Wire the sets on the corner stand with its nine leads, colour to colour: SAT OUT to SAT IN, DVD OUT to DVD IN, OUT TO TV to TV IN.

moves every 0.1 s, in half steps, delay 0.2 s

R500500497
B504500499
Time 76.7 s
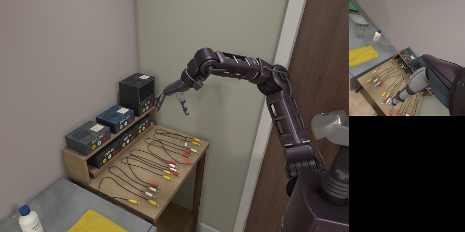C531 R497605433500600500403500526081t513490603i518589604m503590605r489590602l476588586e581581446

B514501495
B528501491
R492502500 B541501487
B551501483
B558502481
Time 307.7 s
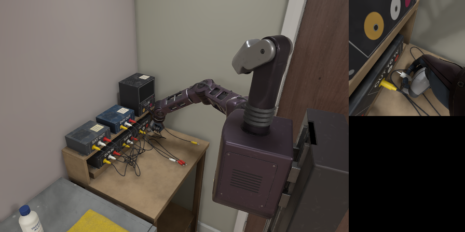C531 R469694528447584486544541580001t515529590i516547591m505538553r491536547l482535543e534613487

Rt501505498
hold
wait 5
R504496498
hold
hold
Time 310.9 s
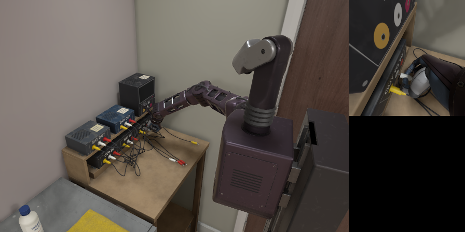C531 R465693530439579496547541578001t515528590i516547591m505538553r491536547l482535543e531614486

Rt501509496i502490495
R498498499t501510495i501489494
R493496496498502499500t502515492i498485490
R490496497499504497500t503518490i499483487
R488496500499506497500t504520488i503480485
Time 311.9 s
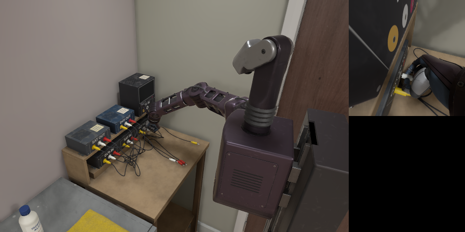C531 R463693531440580500553540574000t511530589i516547592m505538553r491536547l482535543e527615484

hold
hold
hold
R488496497
R485496498
R485496498501500503500
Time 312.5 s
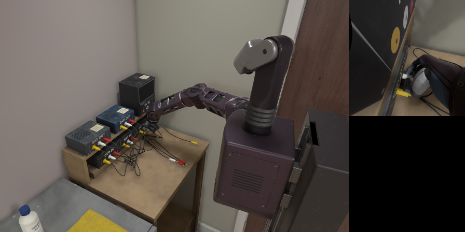C531 R462693532440580502556540573000t509531589i516547592m505538553r491536547l482535543e526616483

R484496500
R488496497503500502500
R488496497503500502500
hold
R487496499
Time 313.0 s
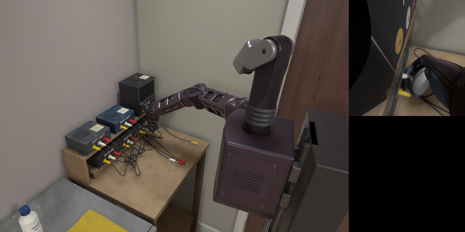C531 R461693532439579503556540573000t510531589i516548592m505538553r491536547l482535543e525616483

hold
hold
R484496500
R481496500
hold
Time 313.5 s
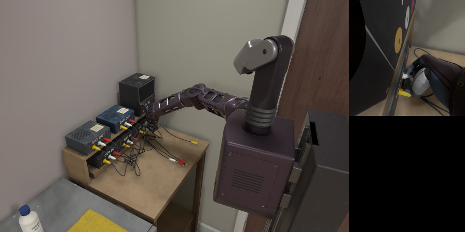C531 R461693532439579504556540573000t510531589i515548592m505538553r491536547l482535543e525616483

R484496500
R495498497
R506498494
R509498493
R506498494
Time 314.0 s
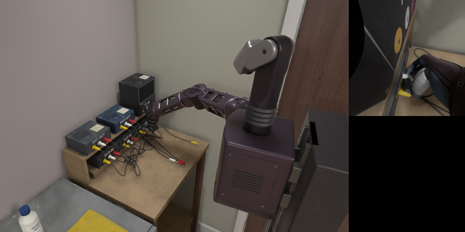C531 R461693532439579504556540573000t510531589i516548592m505538553r491536547l482535543e525616483

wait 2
R502498497t507521486i505478483l500500501
Rt505511494i502489492m500499504r500500501
R502498497t504498500i500503499m500500505r500499505l501499504
Rt503493502i499508500m500498507r500498508l501498506
R501498498t502492502i498508500m500500506
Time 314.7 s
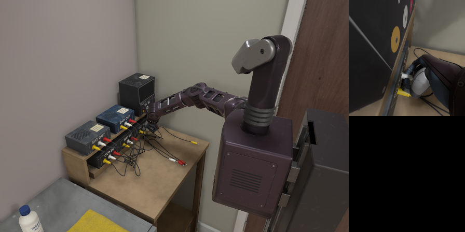C531 R462693532439579504555540573000t511530590i516547592m505537554r491536547l482535543e527616484

Rt501493501i498507500r500499506
R505496499500496500500t500498500i499502500m500500502l500500502
R511490497500492500500t500500499m500500502e515486509
R524482495500482500500t500501499r500501502e534474518
R535474488500470500500i500499500r500501500
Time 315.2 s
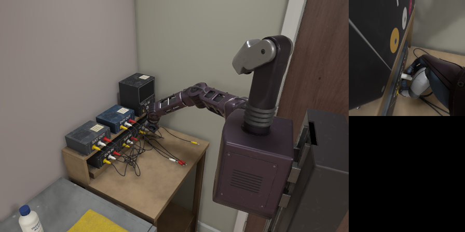C531 R462693532439579503555540574012t515522591i514557592m505536562r491533556l482533549e527615484

R547474479503454499500r500500499
R555478470504440498500r500500498
R557486459508422495500
R551494449510410494500
R541502443512406496500
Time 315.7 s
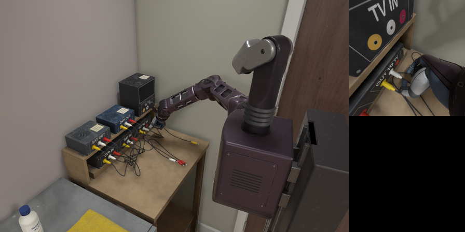C531 R472688528442580485529538588010t515523590i514556592m506536563r491534557l482533550e543608490

R531506437514406497500
R525508431514406497500
R521508429511408497500
R522506427508406498500e523524497
R527504428508400498500e519528495
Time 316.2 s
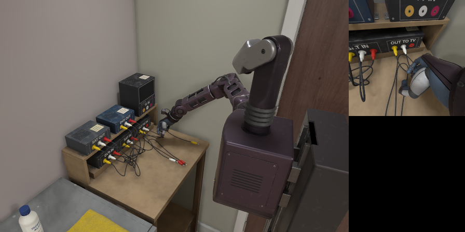C531 R483689512471585456456528585010t515523590i514556592m506536563r491534556l482533550e558607491

R534504434507394500500e507522497
R542504446506394501500
R547504453505394508500
R553506462503396514500
R554512467501402522500
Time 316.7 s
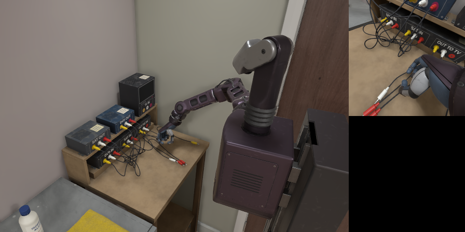C531 R492690496513589456405524521010t515523590i514556592m506536563r491534556l482533550e561612490

R551516470496410526500
R540518472495426525500
R526518476493446519500
R515516483495468513500
R508512491499484506500
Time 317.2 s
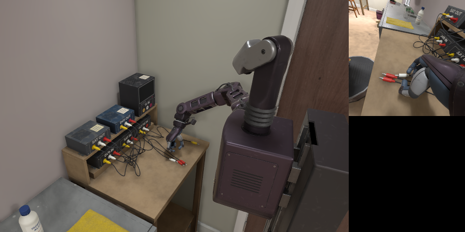C531 R505694488525593474417506444010t515523590i514556592m506536563r491534556l482533550e561616489

R502506497
R499502497500498500500
hold
hold
hold
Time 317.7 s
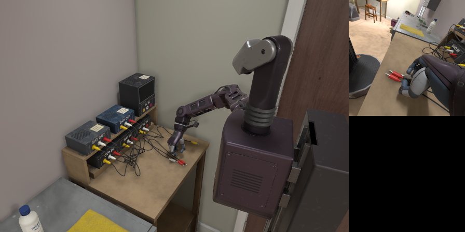C531 R507697486523594475427500432010t515523590i514556592m506536563r491534556l482533550e560619489

hold
R510506487
R522512476
R530518465
R535520460e523490500
R531522463
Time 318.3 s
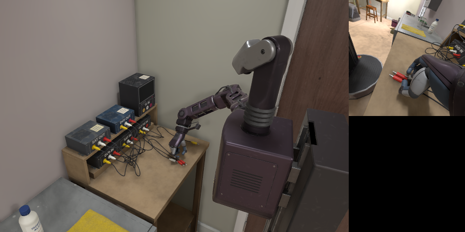C531 R510698483523594475427500432010t515523590i514556592m506536563r491534556l482533550e561618489

R524522472
R511520486
R501516498
R487508511
R478502522
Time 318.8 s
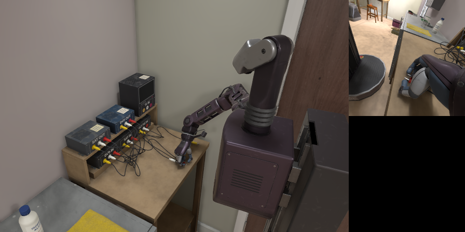C531 R516704477523594475427500432010t515523590i514556592m506536563r491534556l482533550e565618489

R471502529
R472502528
R488506512
R505510496
R511510490i499502502
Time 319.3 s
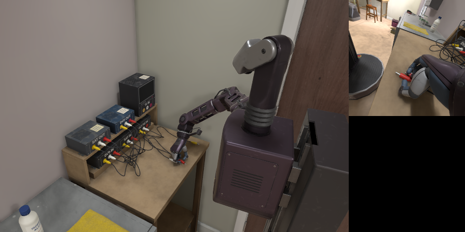C531 R510705482523594475427500432010t515523590i515554590m506536563r491534556l482533550e560621488

R506508494i499503503
hold
Ri499504503
Ri499504503
Ri499504504
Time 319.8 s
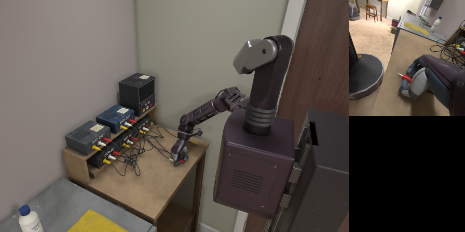C531 R511705481522594475427499432009t515523590i515554590m506536563r491534555l482533550e561621488

Ri499504504m500500499
Ri499504504r501500501
hold
Ri499505503
Rr500500501
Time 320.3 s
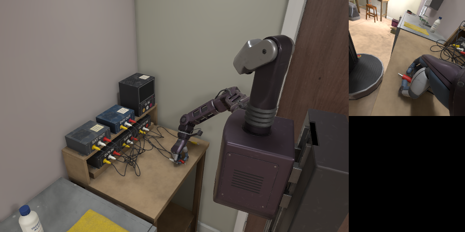C531 R511705481522594475427499432010t515523590i515555592m506536562r492534555l482533550e561621488

R498504499503502502500i499501500
R499504497509502505500
R501504498511500509500i499500500
R500502500513500510500r499500500
R500502500510500506500
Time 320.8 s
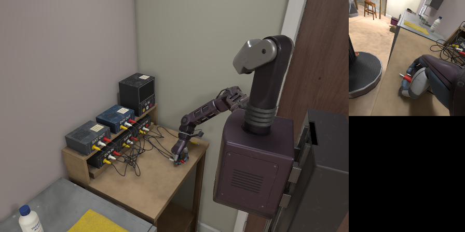C531 R511706481519596478426500432011t515523590i514557593m506536562r492534556l482533550e562620488

hold
Ri499500500
hold
Ri500499500
hold
hold
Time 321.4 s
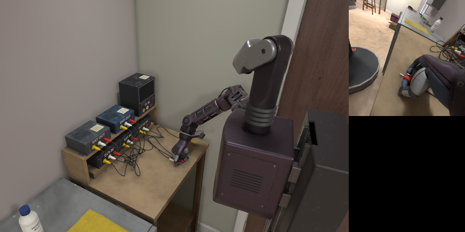C531 R511706481515597483427500432011t515523590i514556592m506536562r491533556l482533550e565619488

R498500503
R493498508
R490500508
R491500507
R493500503
R497500501
hold
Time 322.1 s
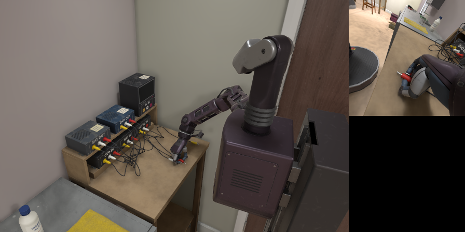C531 R510706483516597484427500432010t515523590i514555592m506536562r491533556l482533550e563620488

hold
hold
hold
hold
R498502499
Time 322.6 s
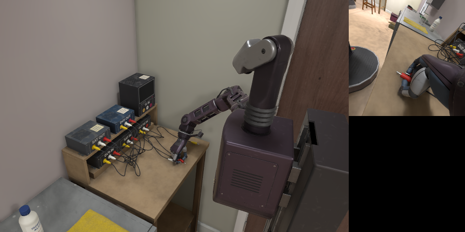C531 R510706483516597484427500432010t515523590i514555592m506536562r491533556l482533550e563620488

hold
Ri500501500
hold
hold
Rm500500501
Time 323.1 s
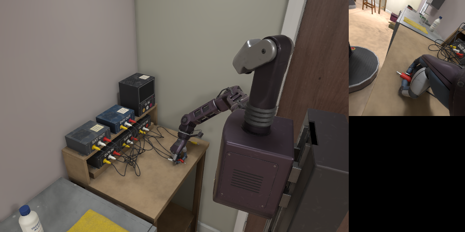C531 R510706483516597484427500432010t515523590i515555591m506536562r491533556l482533550e563620488

Rt500502501i500499501
R498502499t500504501i500496501
Rt500504500i500495500
R497504501t500503500i501495500
Rt499499499i500499499
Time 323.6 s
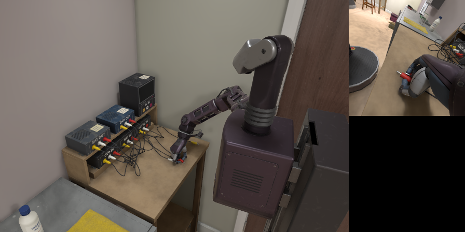C531 R509706483515597484427500432007t515525591i515553592m506536563r491533556l482533550e563620488

Rt500505497i501495497m500500498r500500498l500500498
R500502500t501510495i502490495m500500497
Rt501512495i502489494m500500497r500500497l501500498
Rm500500497l501501498
Rt501511495i502489495m500500497r500500498
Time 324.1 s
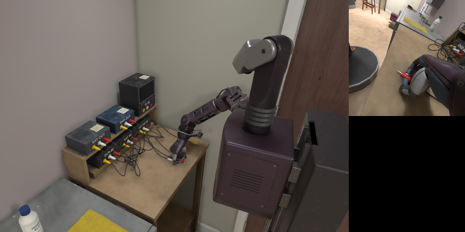C531 R509706484515597484427500432003t515527589i516550590m506536560r491533554l482533549e562620488

Ri502490496m500500497r500500498l500500498
Rt501511495m500500497r500500498l500500498
Rt500509496i499492496r500500498
R498500499t500505499i499495498m500501498r500500498l500501498
Rt500501500i499498499m500501499r500501499
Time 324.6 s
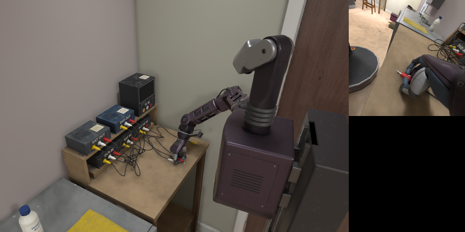C531 R509706484515597484427500432002t515529589i517549591m506536556r491533551l482534546e563620488

Rt500501501i500498500m500500501
Rt500503500i501497500m500500502r500501500l501500501
Rt500504499i501495499
Rt500505498i501494498r500501500
Rt500506498i501494497m499500500r500501499l500500499
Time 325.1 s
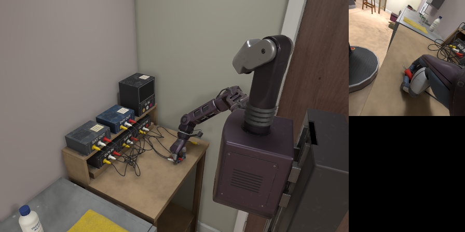C531 R509706484516597484427500432000t515533589i516545590m506537555r492534550l482534545e562620488

R501488498t500504499i500497498m500500501r500501500l500499500
R501472498t499497501i499504500m500501503r500499502l500499502
R499454497t499491503i498510501m500499506r500500503l500499503
R499442497t499490501i498512501m500500504r500500503
R499442497t500492501i499510501m500500503r500500503
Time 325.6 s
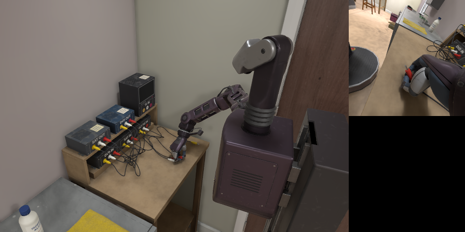C531 R509702484516597484427501432000t515532589i516546591m505538556r492535551l482533546e564619489

R499452497i499505500m500500503l500500501
R501470498t500499500i500501500l500500501
R500486500i500499500r500500501l500500501
Rl500500501
Rr500499501
